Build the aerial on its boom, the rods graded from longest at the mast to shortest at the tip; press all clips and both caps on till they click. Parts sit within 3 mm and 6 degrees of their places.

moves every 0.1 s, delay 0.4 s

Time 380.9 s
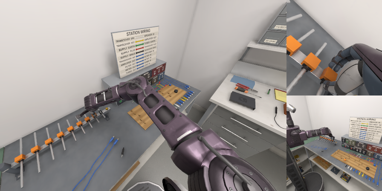C542 R418629346500600500431500572027t513519604i520560606m505559606r491535549l482534545e497559320 E472542

hold
R500499499t500504501i500493500m500494500l501499502
Rr500500501l500499501
Rt500504500i500493499m500494499
Rt500505500i500493500m500494500
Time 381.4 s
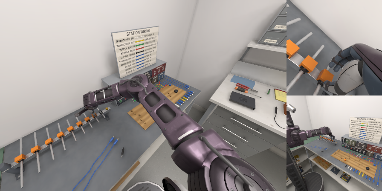C542 R419625345500600500431500572027t513520604i520560606m505559606r491533554l482533549e498556320 E472542

Rt500506500i500494500m500495500
Rt500505500i500494500m500495500
Rt500506500i500493500m500494500
Rt500506500m500494500
R500500498t500506500m500495500
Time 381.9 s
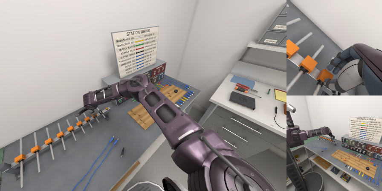C542 R419625345500600500431500572014t513524605i520551606m505552605r492533555l482533550e498556320 E472542

R500502498t500505499m500499499
R500505499t500506498i499497499m500497498r500501499
R500506499t501510496i498495498m500495497r500500498l501500498
R500507499r500500497e498503499
R500509499e497503499
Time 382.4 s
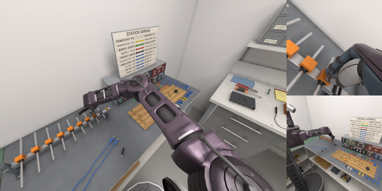C542 R419625345500600500431500572000t513533605i521542606m505543606r492533555l482533550e498556320 E472542

R500512500r500500498l501500498e497505498
R500514500r500500498
R500516500r500500498l500500498
R500516500
R500516501r500500498l500500498
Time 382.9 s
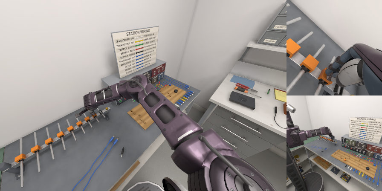C542 R418625346499600501431499572000t513535604i520542605m505541604r492533553l482533548e497556321 E472542

hold
hold
R500502501r500501498l500501499
R502488502
R512478511500498499500l500501499
R527474519500497500500
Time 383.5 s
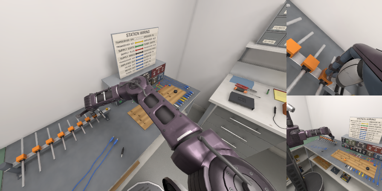C542 R418628346498600501431498572000t512535604i520541605m505541604r492533550l482533545e496558321 E472542

R542482527500496500500t500501499i500501500m500502500r500500501l500500501e540484514
R549493531500495500500t500490501i501511501m501512501r500500505l501499504e545490513
R553498532500495500500t500483501i500515500m500518501l500499503e549498512
R555499531500495500500t500483501i500517500m500516501r500500503e549499509
R556500527500495500500t500490500r500500502l500500501e548500505
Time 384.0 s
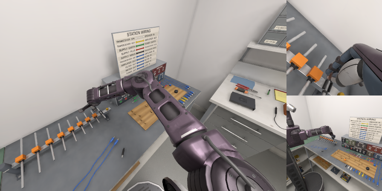C542 R424620350500600500429500571000t513536604i520542605m505541604r492534548l482534543e504553323 E472542

R556499523500494500500l500500501e546500502
R558500520500494499500r500500502l500500501
R560500518500495499500l500500501
R561500515500495500500r500500502l500500501
R561499512500494500500l501500502
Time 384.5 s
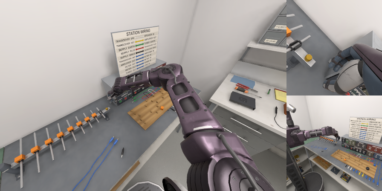C542 R452618366499600500423499564028t513519605i520560606m506560606r492534553l482533547e529550328 E472542

R561499508500494499500
R561500505500494499500e542507485
R562500502500494500500e540506482
R562501499500494500500e537506481
R559505496500494499500
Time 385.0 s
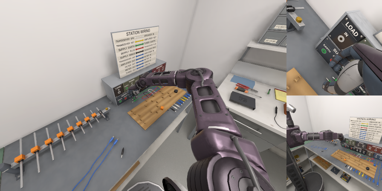C542 R485618376499600500417499556031t513518605i520561606m506561606r492534555l482533549e555553325 E472542

R555510494501494499500
R547517493500495499500
R537522493500497500500
R525526494500498500500
R514526496500498499500
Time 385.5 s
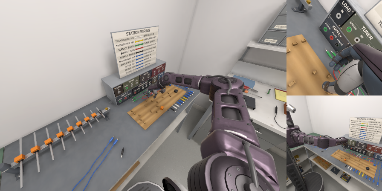C542 R518619377500600500411500547031t513518605i520561606m506561606r492534556l483533550e575557316 E472542

R506522498
R501518498
R499510499
hold
hold
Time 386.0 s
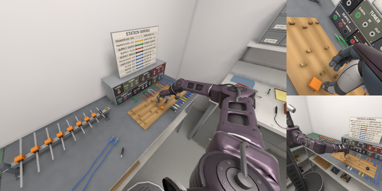C542 R536631374500600500409500541031t513518605i520561606m506561606r492534556l483533550e582562310 E472542

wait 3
R499499499
hold
hold
R500505498500499500500
R501512498
R500515498500499500500
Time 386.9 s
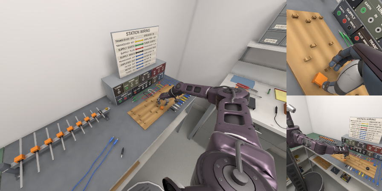C542 R537636374500600500409500541031t513518605i520561606m506561606r492534556l483533550e581564311 E472542

R500514498
R499511499
R499509499t500505500i500494500m500494500
R499506499
R499504499t500505500i500494500m500494500
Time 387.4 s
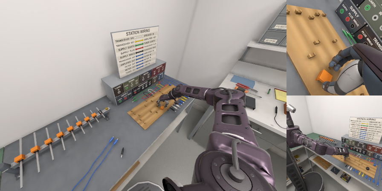C542 R537641374500600500408500539031t513518605i520561606m506561606r492534556l483533550e580566312 E472542

Rt500505500i500493500m500494500e498498501
Rt500499500i500494500m500494500
Rt500502499i499498499m500498499
Rt501509498i499498499m499498498r500500498l500500499
Rt501513497i499498499m499498498l500500498
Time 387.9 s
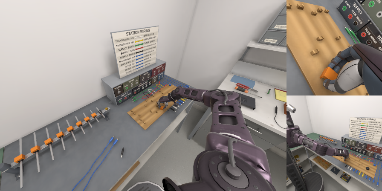C542 R537645374500600500408500539020t513522605i520555606m506555606r492534556l483533550e578569312 E472542

Rt501511497r500500497
R499498499i499494498m500495498l501500498
R499490499t500509498r500500498l501500498
R499479499r500500498
R497468499r500500498l500500498
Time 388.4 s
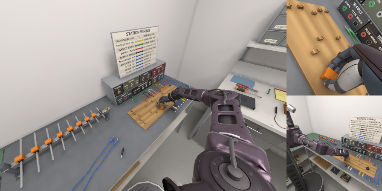C542 R537645374500600500408500539018t513523604i520554606m505554605r492534554l482533548e578568313 E472542

R492461500500501501500
R478458503500503501500i500495499r500500498l500500498
R464460506500504500500
R452470508500505499500r499500498l500501499e481485516
R445480507500506500500e474487519
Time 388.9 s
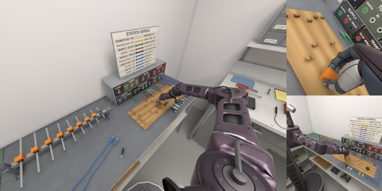C542 R536635374500600500408500539018t512523604i520553605m505553605r492534551l483533546e580565311 E472542

R441488504500506500500e470490520
R439493501500506500500t501510498r500501499l500501499e466493519
R439497498500506500500e462492518
R440499495500507501500e461492516
R439499491501507501500e459491514
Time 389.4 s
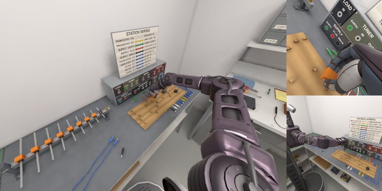C542 R514619378500600500412500547018t512523604i520553606m505553605r492533549l482534544e574557316 E472542

R440499488501506500500e457490511
R441498486500506500500r500501499e456491508
R442499483500506501500e453492506
R443499480500506501500e454495503
R444499478500506500500e454499500
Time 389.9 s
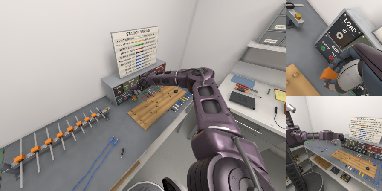C542 R481618376500600500418500557018t512523605i520553606m505553605r492534548l482535543e554552326 E472542

R448500476500506500500e455498497
R451499475501506500500e457500495
R456498476501505501500e464500493
R462499477500504501500
R470499480500504500500
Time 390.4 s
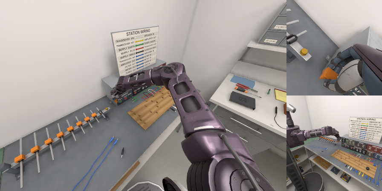C542 R451618367500600500425500566018t512523605i520553606m505553605r492535547l482535543e529548328 E472542

R476500483500503500500
R482502487t502510497i499495498m500496499r500501500
R489504491500501500500
R495503495
hold
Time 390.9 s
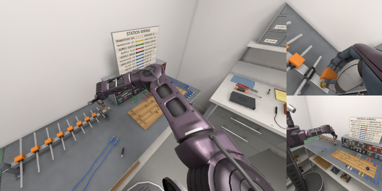C542 R430617356500600500430500572018t512523605i520553606m505553605r492535547l482535543e509549325 E472542

R500499499
hold
R499500499
R499505499500499500500
R499511499500498500500
R500512499
R500511499
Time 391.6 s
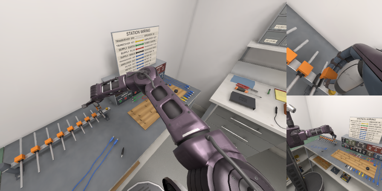C542 R426619353500600500431500573018t513523604i520553605m506554606r492536547l482535543e504550323 E472542

R499509499
R499508498
R500507498
R500506499
R500505499
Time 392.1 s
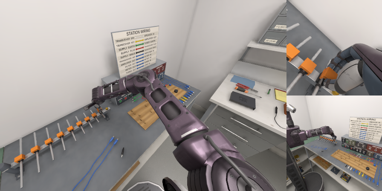C542 R426624353500600500430500571018t513523604i520553605m506554606r492536547l482535543e504554323 E472542

R500505499
hold
hold
hold
Rt501505499i499497499m500497499
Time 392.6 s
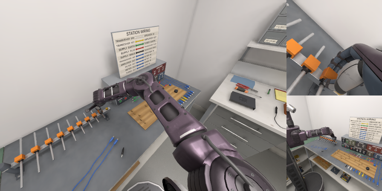C542 R426628353500600500430500571018t513523604i520553605m506554606r492536547l482535543e503556323 E472542

Rt501500500i500499500m500499500
Rt500498500i500502500m500502500
Rt500496500i500504500m500505500
Ri500504500
Rt500499500i500504500m500504500r500500501l500500501
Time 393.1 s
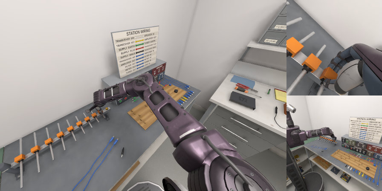C542 R426628353500600500430500571019t513522604i520554605m506554606r492536547l482535543e503557323 E472542

Ri500502500l500499503
Rt499501500r500498505
R500497498r500499503l500499504
R500491498r500498504
R500489498r500498503l500500502
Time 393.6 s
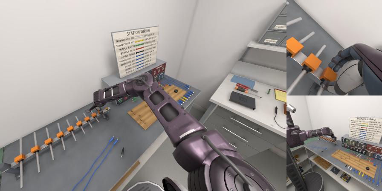C542 R426628353500600500430500571027t513519604i520559605m506559606r492536548l482535543e503557323 E472542

R500492498r500499503
Rl500500501
Rr500501502l501499502
hold
Rt500505500i500495500m499494500
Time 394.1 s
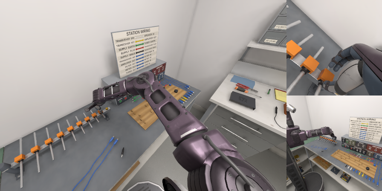C542 R426625353500600500430500572027t512520604i520559605m506560606r492533553l482533548e504555323 E472542

hold
Rt500505500i500494500m500494500
Rt500504500i500494500m500494499
Rt500504500i500494500m500494500
Rt500504500i500494500m500494500
Rt500504500i500494500m500495500
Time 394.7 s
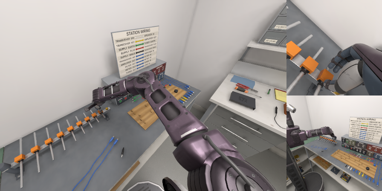C542 R426625353500600500430500571020t513523604i520555605m505555606r492534556l482532550e504555323 E472542

Rt500504500i499494500m500494500
Rt500505500i499495500m500495500
Rt500505500
R500500499t500505500
R500503499t500503499i500498499m500498499
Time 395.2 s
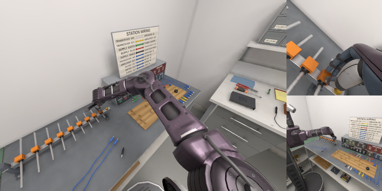C542 R426625353500600500430500571005t513529604i521547606m505547606r492534556l482532550e504555323 E472542

R500505498t501506498i499497499m500497498r500500498l500501499
R499506498t500503499i500499500m500498499
R499508498t501509497i499497499m499496498r500500497l500500498
R500511499t501510497l500500498
R499513499r500500498
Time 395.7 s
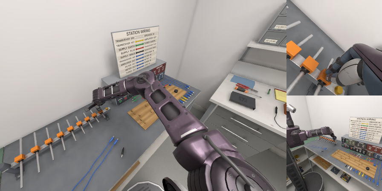C542 R426626353500600500430500571000t513534605i520542605m505542606r492534556l482532550e504555323 E472542

R499515500r500500498l500500498
R499516500t502508497r500500498
Rt502507497r500500498l500500498
R499516501t502507497r500500498
Rt502508497r499501498l500501498
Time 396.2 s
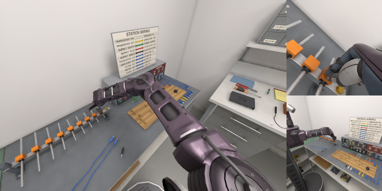C542 R426626353499600500430499571000t512535604i519541605m504541605r492534552l482533547e503556324 E472542

hold
R499509501r500501498
R499496501l500501499
R506484504r500501499
R519474509501501500500l500501499
R536477513501503500500t501506498i500499499m500499499
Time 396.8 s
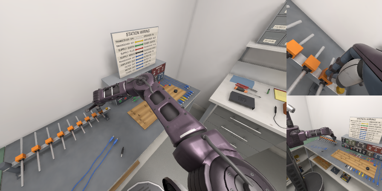C542 R425626354499600501430499571000t512535604i519541605m504541605r491534549l482534544e502557324 E472542

R549487518500503500500t501496500i501508501m501508500r500499502l501498502
R554496521499503500500t501485501i502517501m501518501r500499506l501498505
R556500522500504500500t500482501i502519501m501519501r500499504l501498506e548494505
R557500520500504500500i500515499l500499504
R556499518500504500500t500493500r500500502l500500503
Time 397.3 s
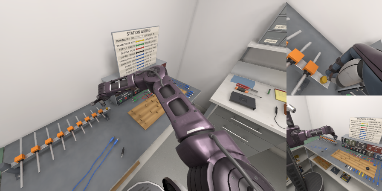C542 R437618358500600501432499573000t512535604i519541605m504542605r492535547l482535543e513551326 E472542

R557499517500504499500i499504499
R557500516500504499500l500500501e544497493
R557500516500504500500r500500502e542498491
R557499515500504500500e542499488
R558500513500504499500e539503487
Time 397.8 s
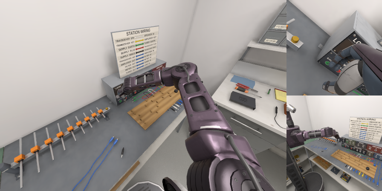C542 R467617369499600501437499578032t512517605i520561606m506561606r492534553l482533550e539548328 E472542

R558500512500504499500e540508484
R558499512500504500500
R559499511500504500500
R559500510500504499500
R559500510500505499500
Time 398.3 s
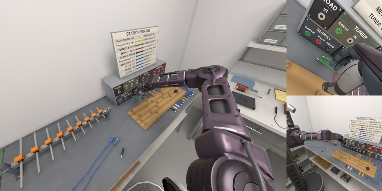C542 R499618377500600501443500582033t513517605i520562605m506562606r492534555l482533550e561549323 E472542

R558500508500504500500
R557499507500504500500
R553499506500504500500
R546499504500503499500
R540500503500502499500
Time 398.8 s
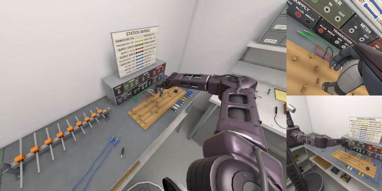C542 R531618383500600500450500586033t513517605i520562605m506562606r492534555l482533550e579553313 E472542

R534499502500502500500
R528499501500502500500
R521499501501502499500
R514500500
R506500499
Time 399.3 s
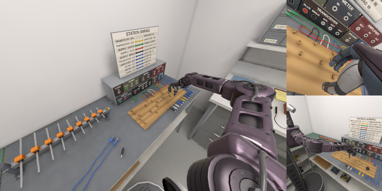C542 R557618386500600500455500589033t513517605i520562605m506562606r492534555l482533550e587555306 E472542

R501499499500500500500
hold
hold
B500498501
B501493504
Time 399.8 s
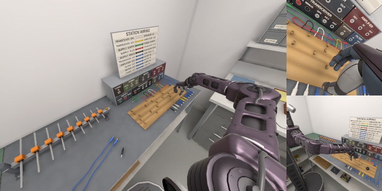C542 R565618387500600501457499590033t513517605i520562605m506562606r492534555l482533550e589556303 E472542

B502485508
B503477512
B504470516
B505463519
B505458522
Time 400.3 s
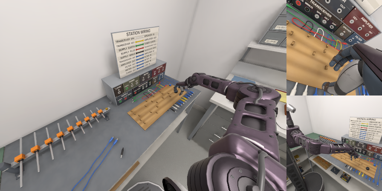C542 R566618387500600501457499590033t513517605i520562605m506562606r492534555l482533550e590556303 E472542

B506453525
B507450527
R499500500 B507448528
B507446529
B508445529
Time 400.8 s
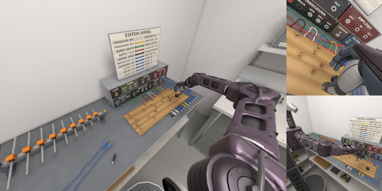C542 R566618387500600501457499590033t513517605i520562605m506562606r492534555l482533550e588556302 E472542

B508447529
B507449528
B506452526
B506455524
B505461520
